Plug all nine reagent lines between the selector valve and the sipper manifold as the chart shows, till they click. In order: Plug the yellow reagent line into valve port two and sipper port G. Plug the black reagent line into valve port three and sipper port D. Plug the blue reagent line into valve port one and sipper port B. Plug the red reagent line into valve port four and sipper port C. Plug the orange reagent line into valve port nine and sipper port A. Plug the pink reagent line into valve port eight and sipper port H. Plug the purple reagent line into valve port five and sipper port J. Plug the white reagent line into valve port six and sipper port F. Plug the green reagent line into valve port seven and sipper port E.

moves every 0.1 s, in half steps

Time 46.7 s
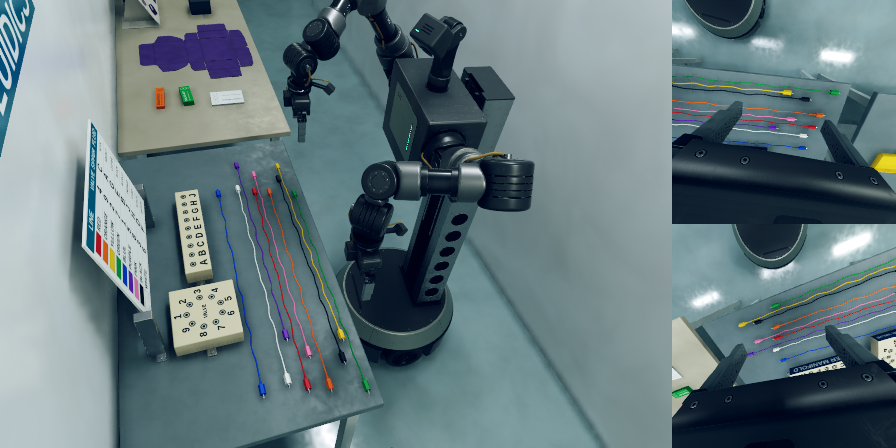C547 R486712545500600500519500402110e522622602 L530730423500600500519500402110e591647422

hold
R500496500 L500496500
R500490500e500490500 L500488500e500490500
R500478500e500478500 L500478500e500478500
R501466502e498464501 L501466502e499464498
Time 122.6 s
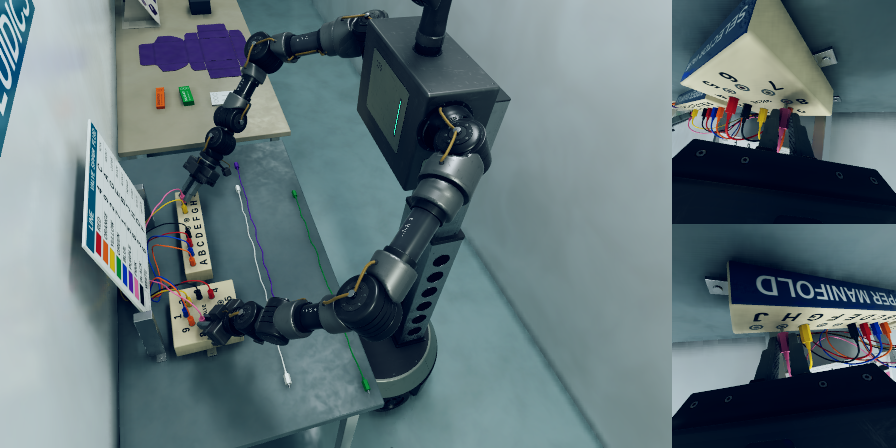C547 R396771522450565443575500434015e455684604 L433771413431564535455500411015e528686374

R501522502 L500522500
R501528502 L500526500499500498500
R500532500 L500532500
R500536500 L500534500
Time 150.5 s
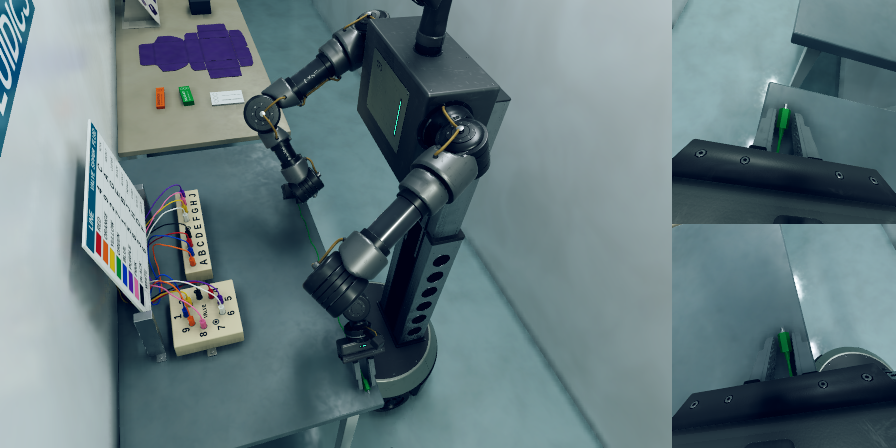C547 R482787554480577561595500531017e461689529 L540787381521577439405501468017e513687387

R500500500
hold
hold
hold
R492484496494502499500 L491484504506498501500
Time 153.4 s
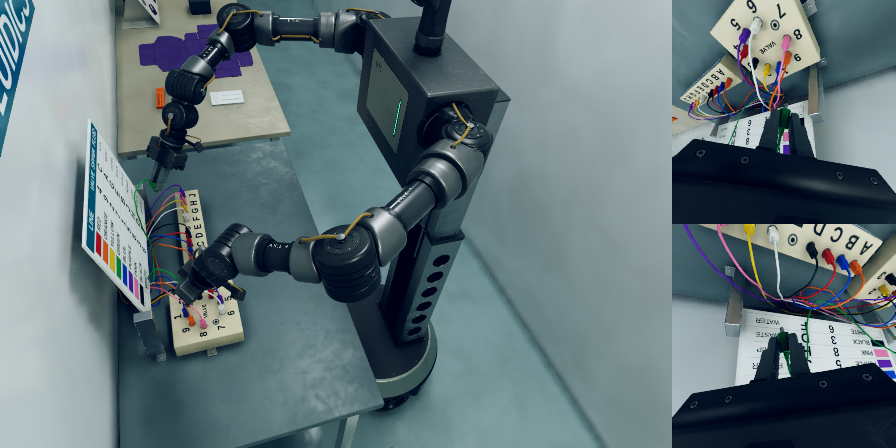C547 R390736494462582458575500433015e440652575 L428737412450582526454500411015e516652373

R574616488476502521500e517602549 L549614536515498529500
R566616511478500518500 L552614520513500525500
R553606514481498515500 L545604513510500522500
R538590513485498513500 L536588509510500518500
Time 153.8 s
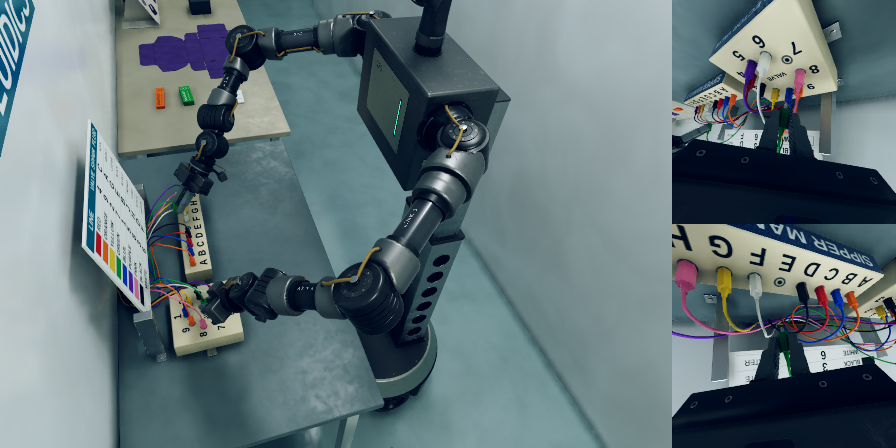C547 R401757495453571448575500433015e444671584 L437757416437571532454500411015e526671369

R528572510488500511500 L526572506509500516500
R521552505490500510500e518546509 L517552503506500513500
R515538504493500507500 L514538503504500509500
R510524500 L508524502
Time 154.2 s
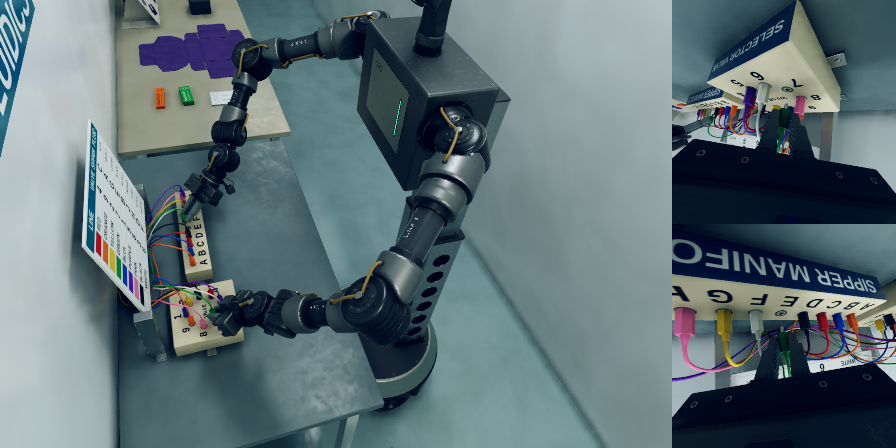C547 R404767497449565443575500433015e448681586 L440767416432565535454500411015e531682370

R507516500497500502500 L506516501502500503500
L501508502
hold
hold
hold
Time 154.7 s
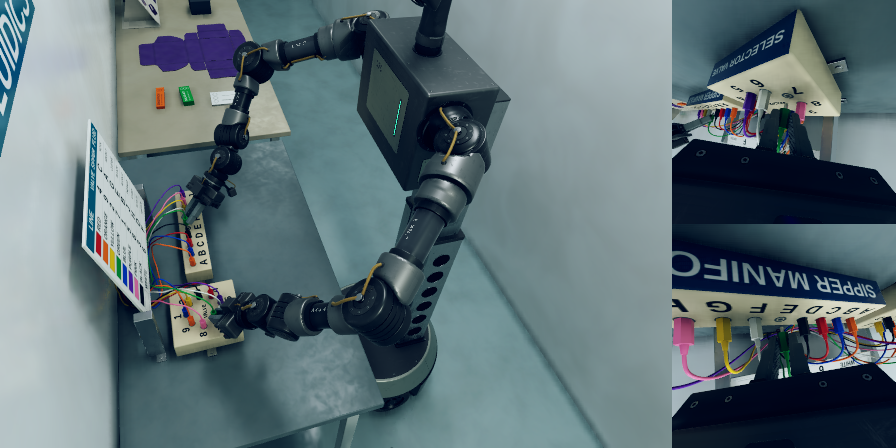C547 R405768497449564443575500433015e449683586 L440768417432564535454500411015e532684370

R501508502501500497500 L503504501
R501514502 L503510501499498498500
R502518499 L503516501
R502516499 L500516500
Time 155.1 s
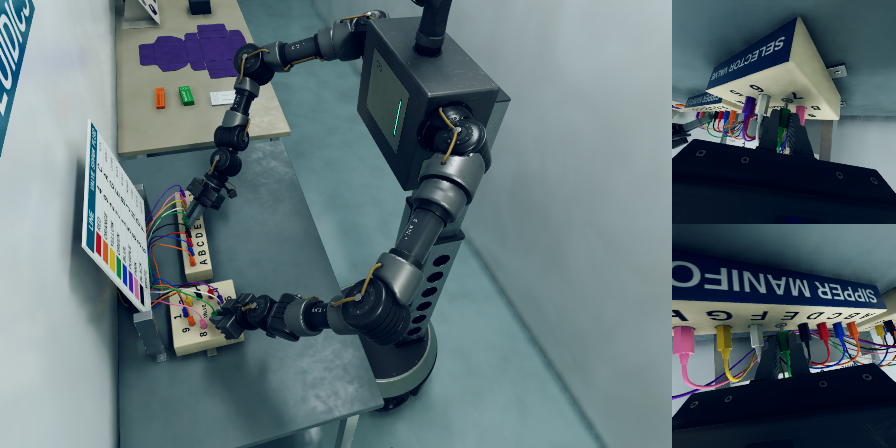C547 R405771496450565443575499434015e449685585 L440770417432565534455500411015e531685371

R500518500 L500520500
R501522502 L500520500
R501528502 L501526502e492512510
R501534502 L501532502
